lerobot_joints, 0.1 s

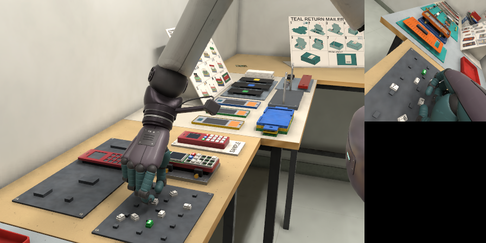R joints -4 50 -7 100 -120 -51 39, 485 99 10, 0 0 -100, -3 100 0, 10, tips 18 29 106, 18 65 108, 6 44 74, -10 40 66, -21 40 59. Torso joints 684. Base. Camera 195 695 385, 35 -88 -31, -93 -37 1
{"j1.pos": -3.5, "j2.pos": 50.1, "j3.pos": -7.0, "j4.pos": 100.2, "j5.pos": -120.1, "j6.pos": -51.2, "j7.pos": 39.0, "grip.pos": 10, "thumb_x.pos": 17.6, "thumb_y.pos": 29.5, "thumb_z.pos": 106.2, "index_x.pos": 17.7, "index_y.pos": 64.5, "index_z.pos": 107.7, "middle_x.pos": 6.2, "middle_y.pos": 43.5, "middle_z.pos": 74.1, "ring_x.pos": -9.9, "ring_y.pos": 40.1, "ring_z.pos": 65.8, "little_x.pos": -21.2, "little_y.pos": 39.5, "little_z.pos": 59.0, "t1.pos": 684.1, "forward.pos": 0.0, "left.pos": 0.0, "turn_left.pos": 0.0}

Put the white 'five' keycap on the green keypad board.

{"j1.pos": -3.3, "j2.pos": 51.0, "j3.pos": -6.7, "j4.pos": 100.1, "j5.pos": -119.5, "j6.pos": -50.6, "j7.pos": 38.0, "grip.pos": 10, "thumb_x.pos": 17.6, "thumb_y.pos": 29.5, "thumb_z.pos": 106.2, "index_x.pos": 17.7, "index_y.pos": 64.6, "index_z.pos": 107.6, "middle_x.pos": 6.1, "middle_y.pos": 43.6, "middle_z.pos": 74.2, "ring_x.pos": -10.0, "ring_y.pos": 40.5, "ring_z.pos": 65.3, "little_x.pos": -21.3, "little_y.pos": 39.6, "little_z.pos": 58.5, "t1.pos": 684.1, "forward.pos": 0.0, "left.pos": 0.0, "turn_left.pos": 0.0}
